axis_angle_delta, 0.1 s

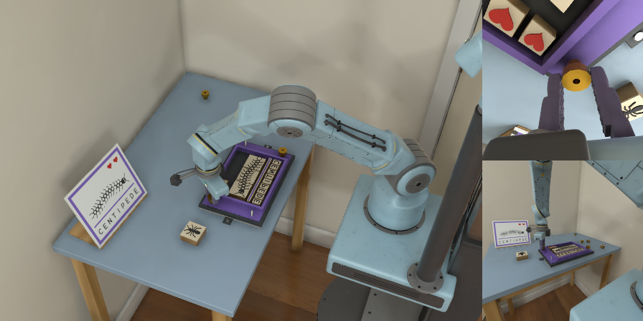R 550 145 51, 0 0 -100, -81 59 0, 25. Base. Camera 34 1140 1331, 27 -64 -72, -92 -39 0

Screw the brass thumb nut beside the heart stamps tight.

position: -0.1 -0.5 0.0; rotation: -0.01 -0.04 -1.00 18.5; gripper: 0.0
base: 0.0 0.0 0.0
